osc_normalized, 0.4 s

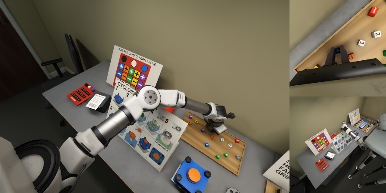R 903 -311 23, 31 -15 -94, -42 -91 0, 17. Base. Camera 341 -230 727, 53 42 -74, 64 -77 2

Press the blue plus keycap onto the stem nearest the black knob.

[-0.023, 0.102, 0.295, 0.001, -0.001, 0.013, 0.82, 0.000, 0.000, 0.000]
